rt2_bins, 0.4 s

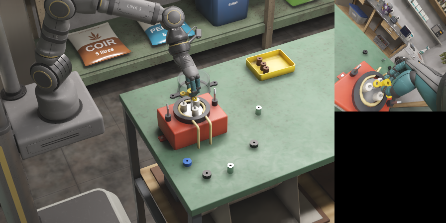R 404 -289 154, 0 0 -100, -7 -100 0, 16, tips 12 23 104, 20 51 105, 6 52 105. Base. Camera -146 -1448 1173, 28 70 -65, 91 -41 -5

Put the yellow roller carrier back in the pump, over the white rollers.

0 128 128 121 128 128 128 253 128 128 128 128 128 128 128 128 128 128 128 128
